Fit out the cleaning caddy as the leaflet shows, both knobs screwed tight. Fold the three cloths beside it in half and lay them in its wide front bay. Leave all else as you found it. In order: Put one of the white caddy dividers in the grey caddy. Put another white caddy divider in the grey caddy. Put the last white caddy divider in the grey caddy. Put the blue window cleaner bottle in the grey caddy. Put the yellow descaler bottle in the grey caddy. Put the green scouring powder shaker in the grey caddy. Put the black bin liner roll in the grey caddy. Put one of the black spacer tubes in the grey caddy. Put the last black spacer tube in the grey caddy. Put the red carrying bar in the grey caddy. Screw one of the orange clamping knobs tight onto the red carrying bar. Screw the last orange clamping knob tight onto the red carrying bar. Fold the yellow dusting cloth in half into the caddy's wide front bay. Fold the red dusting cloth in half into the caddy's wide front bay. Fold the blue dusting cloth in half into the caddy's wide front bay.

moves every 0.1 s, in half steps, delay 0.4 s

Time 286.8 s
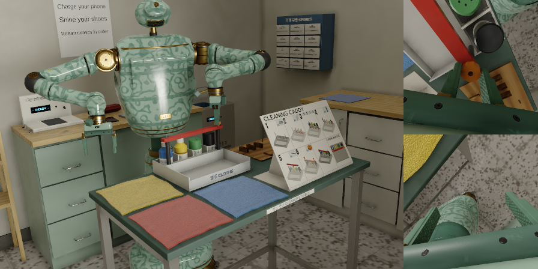C516 R380628636501599483400500492110e313552663 L506609666502600501514499599031e563545709

L500500500500512500500
L500500500500512500500
L500500500500512500500
L500498500500512500500
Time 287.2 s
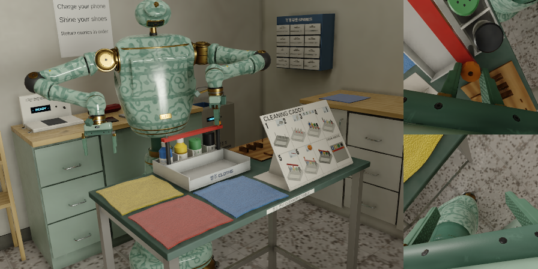C516 R380628636501599483400500492110e313552663 L506609666502600501517499599031e563545709

L500498500500512500500
L500498500500512500500
L500500500500512500500
L500500500500512500500
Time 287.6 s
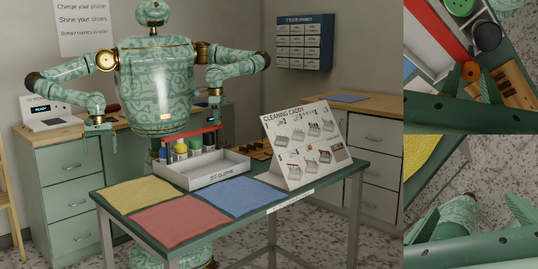C516 R380628636501599483400500492110e313552663 L506609666502600501523499597031e563545709

L500500500500512500500
L500500500500512500500
L500500500500512500500
L498500500500512500500
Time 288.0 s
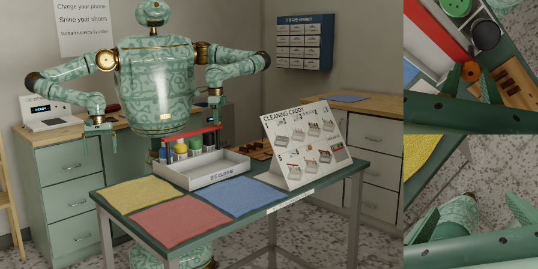C516 R380628636501599483400500492110e313552663 L506609666502600500530499595031e563545709

L498500500500512500500
L500498500500512500500
L500498500500510500500
L500498500500510500500
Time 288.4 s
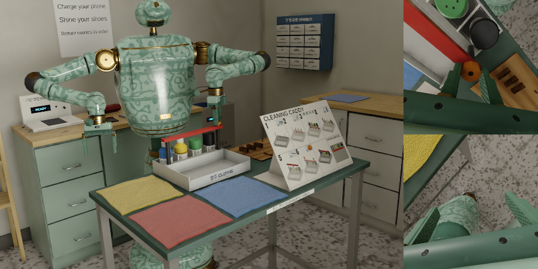C516 R380628636501599483400500492110e313552663 L506609666502600500537499593030e563546709

L500500500500510500500
L500500500502510500500
L500500500502510500500
L500500500500510500500
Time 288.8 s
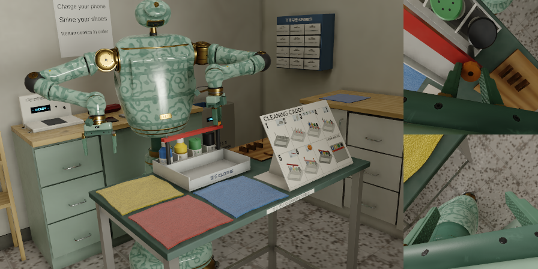C516 R380628636501599483400500492110e313552663 L506609666502600500544499590030e563546709

L500500500500510500500
L500498500500510500500
L498498500500510500500
L498498500500510500500
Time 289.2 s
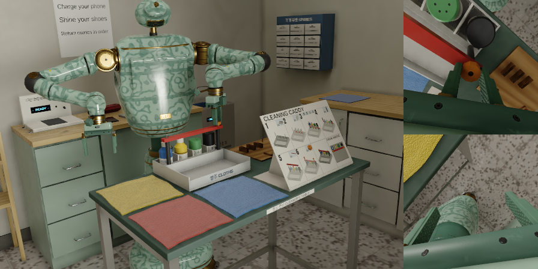C516 R380628636501599483400500492110e313552663 L506609666502600500550499587029e563546709

L500498500502512500500
L500498500502512500500
L500500500500500500500
hold
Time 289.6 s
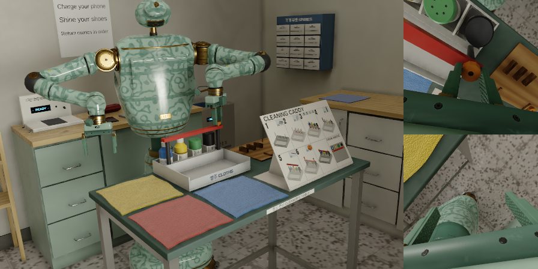C516 R380628636501599483400500492110e313552663 L506609666502600500555499583029e563546709

hold
hold
hold
L500500500500498500521
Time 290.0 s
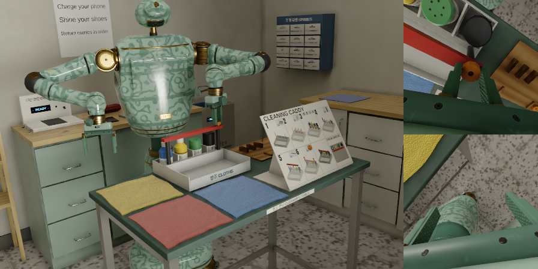C516 R380628636501599483400500492110e313552663 L506609666502600500558499581029e563547709

hold
hold
hold
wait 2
L498486500
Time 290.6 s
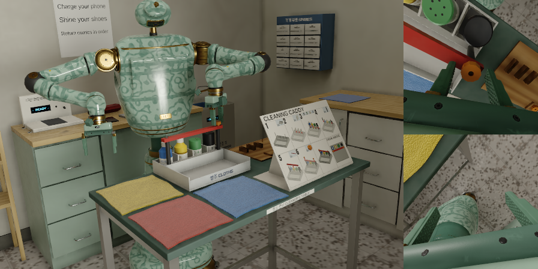C516 R380628636501599483400500492110e313552663 L506609666501600500558499582050e563547709

L500472502
L500466502
L502468502
L505476503
L511484506500498500500
L518492509500492500500
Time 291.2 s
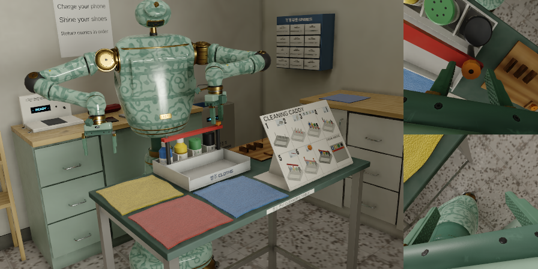C516 R380628636501599483400500492110e313552663 L506606666502600500558499582050e563545709

L526496509500486500500
L537502513500482500500
L548506519500478500500
L560508525500474500500
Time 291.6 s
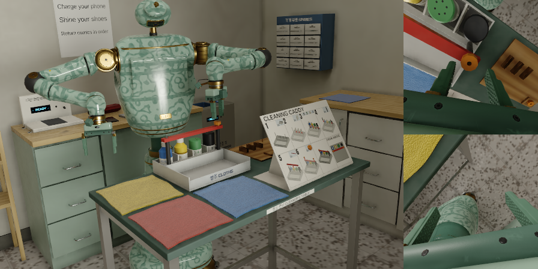C516 R380628636501599483400500492110e313552663 L507601667501600500557499582050e564541710

L570508527500470500500
L575510529500466500500
L577512530498464500500
L577512530498466500500
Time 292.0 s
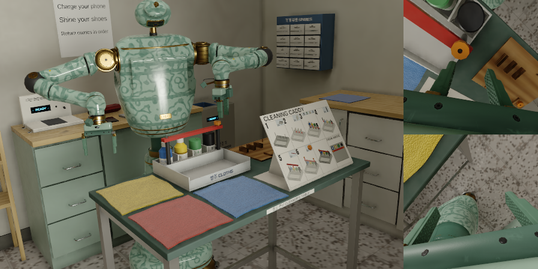C516 R380628636501599483400500492110e313552663 L515601669501600500546499589050e567541718

L577512530500466500500
L575514531500466500500
L575516533500466502500
L578518534500470500500
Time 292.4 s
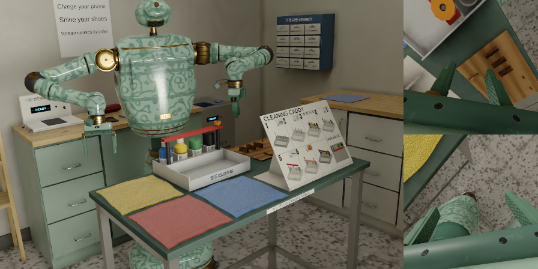C516 R380628636501599483400500492110e313552663 L530603675501600500524500597050e571541734

L580520536500472500500
L578522538500472500500
L580524538500472500500
L579526540500474498500
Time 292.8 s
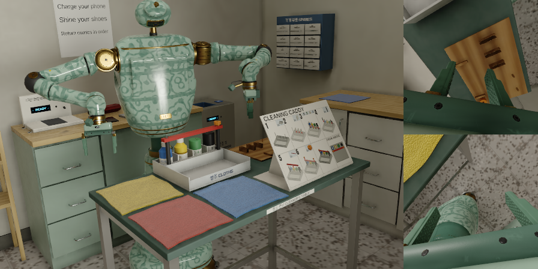C516 R380628636501599483400500492110e313552663 L547607681500600500499500600050e571540749

L579528540500474498500
L579528540500472500500
L578526538500472500500
L574526537500474498500
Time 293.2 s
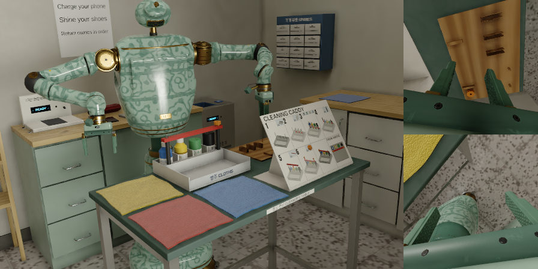C516 R380628636501599483400500492110e313552663 L564611688499600500478500598050e570539759

L570524536500476498500
L565522533500478500500
L558520530500480500500
L550518525500482498500
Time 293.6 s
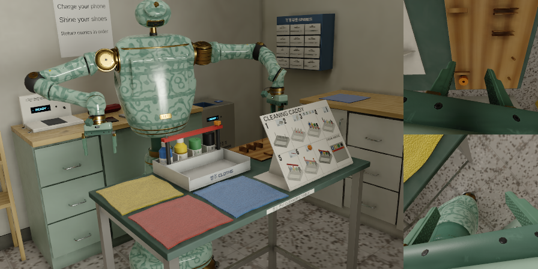C516 R380628636501599483400500492110e313552663 L581617696499600500459500591050e569538764

L543518521500484498500
L534520518500486500500
L525524514500490500500
L518530509500494498500
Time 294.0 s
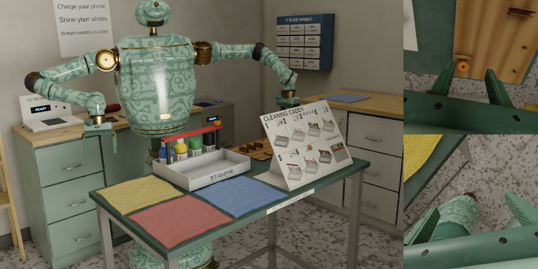C516 R380628636501599483400500492110e313552663 L595623703499600500445500583050e568538764

L513536506
L507542503
L502544502
L500540502
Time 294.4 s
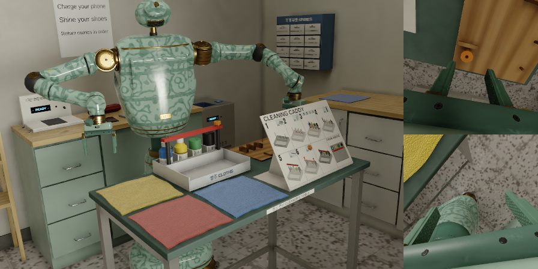C516 R380628636501599483400500492110e313552663 L602627707499600500436500577050e569540762

L500532500
L500522500
L500514500
L500506500
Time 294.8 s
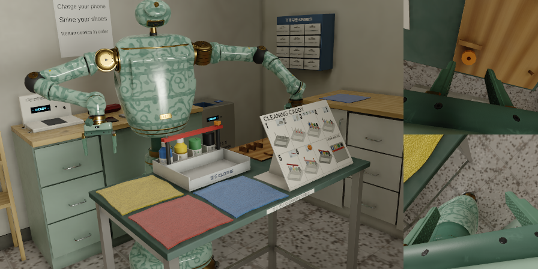C516 R380628636501599483400500492110e313552663 L604636707500600500436500577050e569543759

hold
hold
hold
hold
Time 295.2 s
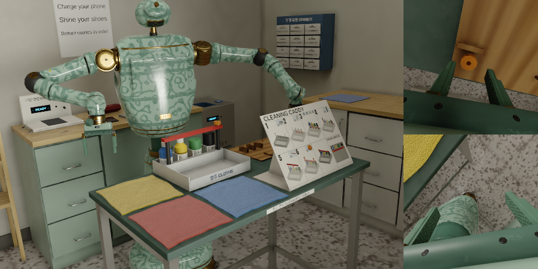C516 R380628636501599483400500492110e313552663 L604641707500600500436500577050e570545756

L500502500
L502506500
L502510500e502500489
L502510500
L502510500
L502512502
L502510500
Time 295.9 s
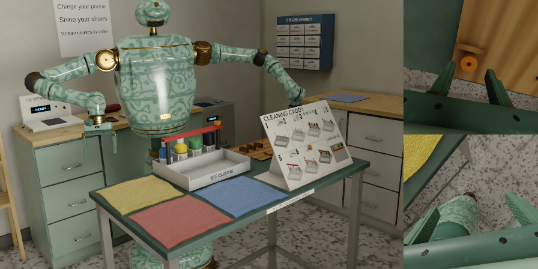C516 R380628636501599483400500492110e313552663 L605642707500600500436500577050e570545756

L502510500
L500510500
L500512500
L500512500
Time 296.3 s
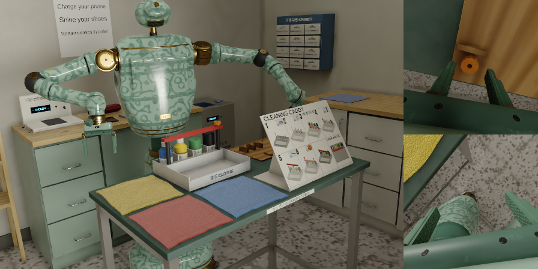C516 R380628636501599483400500492110e313552663 L605645707500600500436500577050e570546754

L500510500
L500510500
L500510500
hold
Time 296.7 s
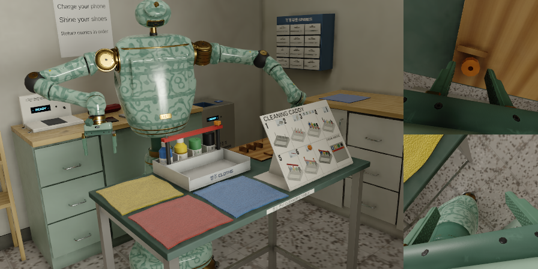C516 R380628636501599483400500492110e313552663 L605647707500600500436500577050e570547752

hold
L500500502
hold
L500500500500500500460
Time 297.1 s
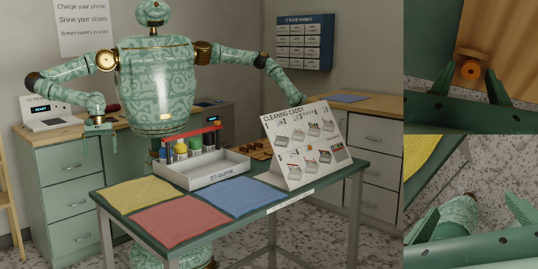C516 R380628636501599483400500492110e313552663 L605650707500600500436500577050e570549751

L500500500500500502460
L500498500500500500460
L498498500500500500490
L500498500500500500490
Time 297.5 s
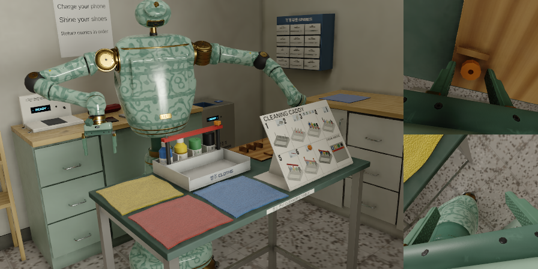C516 R380628636501599483400500492110e313552663 L606650707500600500436500577050e570549751

L500500500500500500490
hold
hold
hold
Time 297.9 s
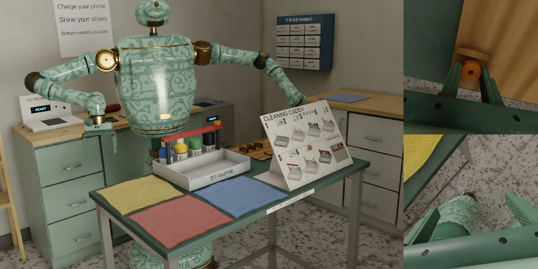C516 R380628636501599483400500492110e313552663 L605650707500600500436500577030e570549751

hold
L500486500
L500470500
L500454502
L498444500
L498440500
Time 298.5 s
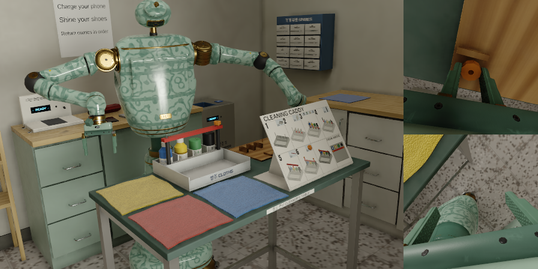C516 R380628636501599483400500492110e313552663 L605650707500600500436500577030e570549751

L498440498
L493444497
L489450494
L484458489502496500500
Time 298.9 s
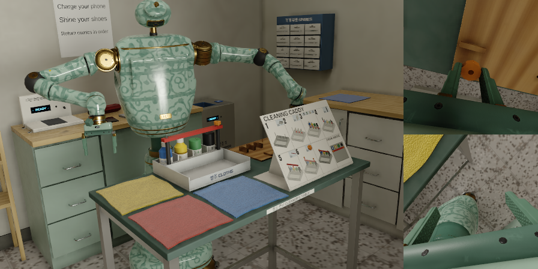C516 R380628636501599483400500492110e313552663 L605640707500600500436500577030e570545755

L477464486502490500500
L468470480500486500500
L461472475500484502500
L451472468500482502500
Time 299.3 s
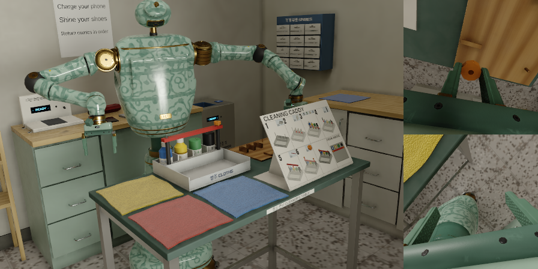C516 R380628636501599483400500492110e313552663 L604628706500600500435500576030e569540761

L442472462500480500500
L435470457498478500500
L431468456498476502500
L431468456500474502500
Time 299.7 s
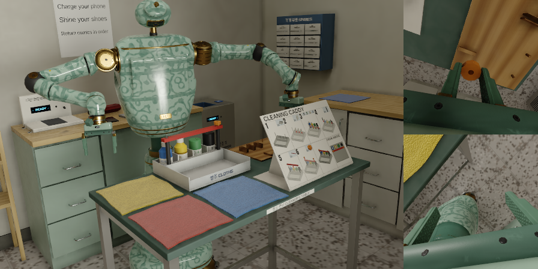C516 R380628636501599483400500492110e313552663 L597622702500600501428500569030e569539762

L430466454500474500500
L428466452500474500500
L428468452500474502500
L428468452500474502500e509496460
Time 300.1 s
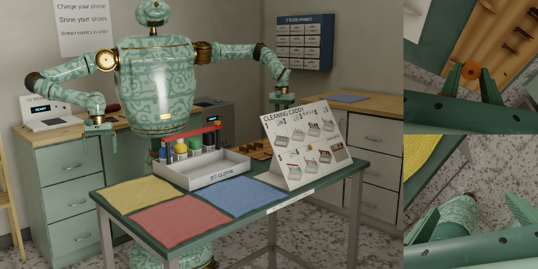C516 R380628636501599483400500492110e313552663 L583615693500600500417500556030e569538761

L428466452500474500500
L428468454500474500500
L426472455500474502500
L428474452498474500500
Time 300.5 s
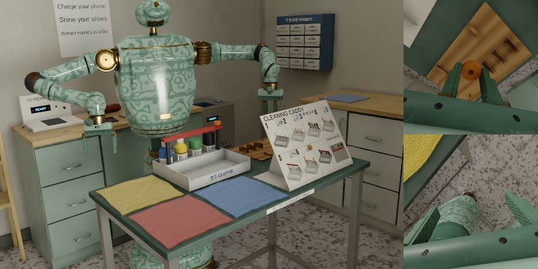C516 R380628636501599483400500492110e313552663 L567608683500600500408500539030e570539755

L426476451498476500500
L424480451500476502500
L424484453500476502500
L424488451498476500500
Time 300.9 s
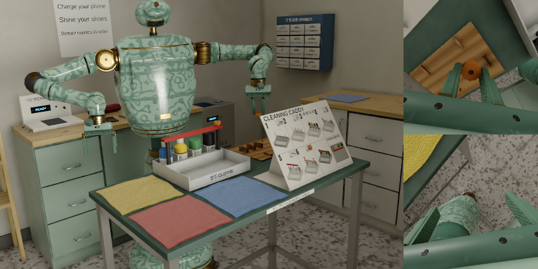C516 R380628636501599483400500492110e313552663 L552602674500600501402500521030e571539744

L422490452498478500500e483488422
L424492451500478500500e476484417
L423492449500478502500e473484420
L423492449498478502500
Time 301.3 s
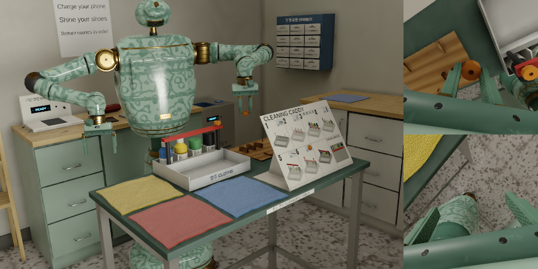C516 R380628636501599483400500492110e313552663 L536598664500600501400500503030e570538729

L422492452498478500500
L424492453498478500500
L422494456498478500500
L421494458498478500500
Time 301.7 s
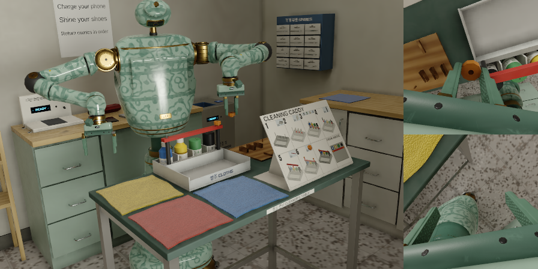C516 R380628636501599483400500492110e313552663 L519596653500600501401500487030e565535712

L419494458498478500500
L418496463498480502500
L414496465498484502500
L414498467498484500500
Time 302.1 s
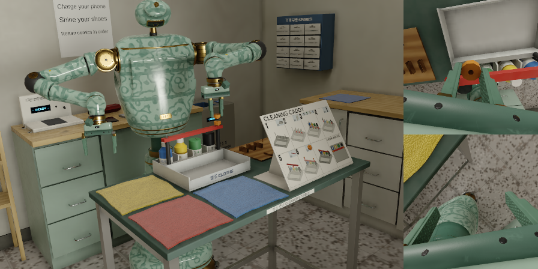C516 R380628636501599483400500492110e313552663 L503595644501600501404501470030e556532695

L413498470500486500500
L418498473500486500500e433504456
L423498478498486500500e436504463
L429500481498488500500
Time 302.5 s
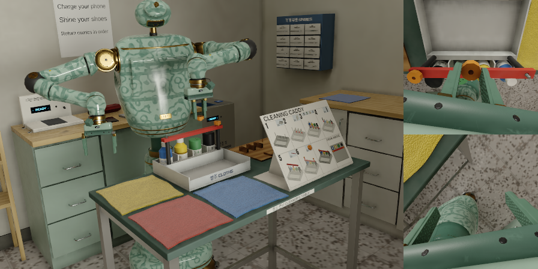C516 R380628636501599483400500492110e313552663 L485594636500600501410500457030e543529682

L435500482498490502500
L444500482498492502500
L452498485498492500500
L461498489500494500500
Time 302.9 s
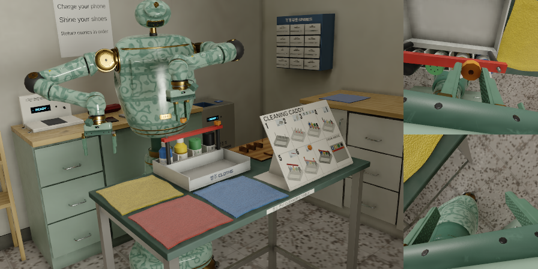C516 R380628635501599483400500492110e313552663 L468594631501600501415501448030e528529672

L468500492500494500500
L477500494
L485498497498498500500
hold
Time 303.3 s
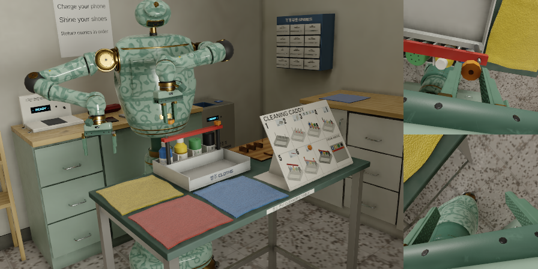C516 R380628636501599483400500492110e313552663 L456594627500600501418501443030e516528668

hold
hold
hold
L500510500
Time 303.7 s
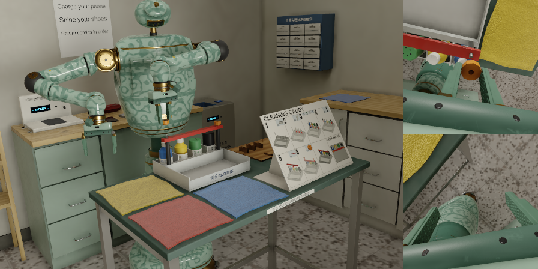C516 R380628636501599483400500492110e313552663 L452594626500600500420501440030e511528666

L502520500
L502526500
L504526499
L504524501
L502520502
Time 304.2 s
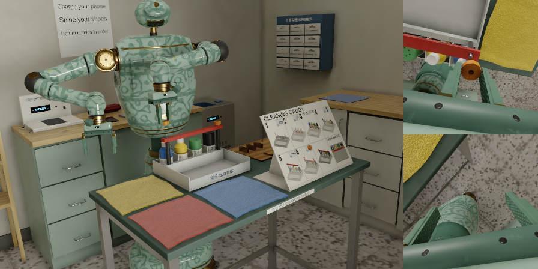C516 R380628636501599483400500492110e313552663 L452596626500600500420500440030e511529666

L500514500
L500508500
L500504502
hold
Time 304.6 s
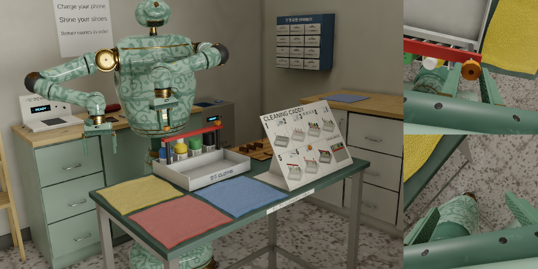C516 R380628636501599483400500492110e313552663 L452601626500600500420500440030e511532666

hold
hold
L500500500
L500502500
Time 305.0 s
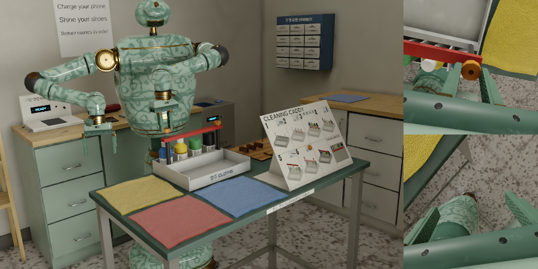C516 R380628636501599483400500492110e313552663 L452603626500600500420500441030e511534666

L500504500
L500506500
L500506502
L500506502
L500504502
L500504500
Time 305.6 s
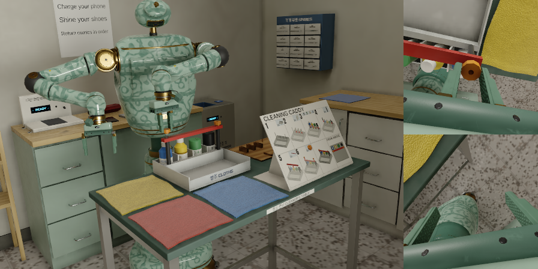C516 R380628636501599483400500492110e313552663 L452604626500600500420500440030e511534666

L500506500
L500506500
L500504500
L500504502
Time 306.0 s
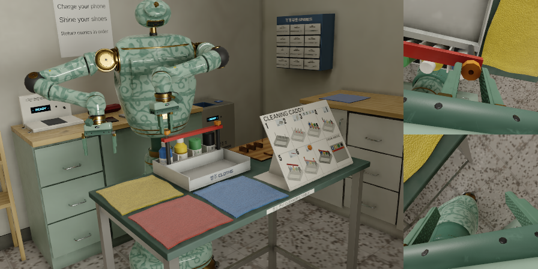C516 R380628636501599483400500492110e313552663 L452605626500600500420500441030e511535666

L500506502
L500506500
L500506500
hold
